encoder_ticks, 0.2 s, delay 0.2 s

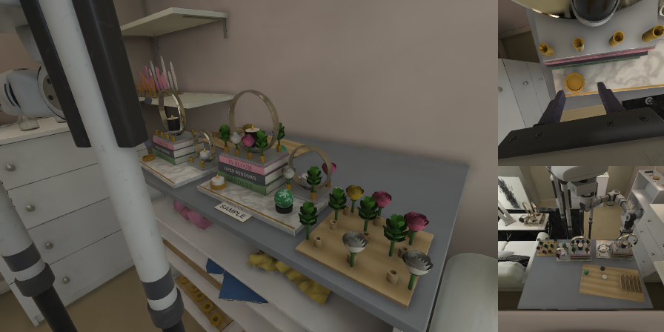R joints -97 90 92 119 90 74 5, 628 230 95, 22 -11 -97, -46 -89 0, 60. Torso joints 665. Base. Camera -133 -405 351, 88 26 -39, 25 -96 -7
950,3067,3095,3404,3073,2895,2102,60,665,0,0,2048

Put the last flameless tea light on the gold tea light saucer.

956,3175,2955,3517,2960,2961,1827,60,664,0,0,2048
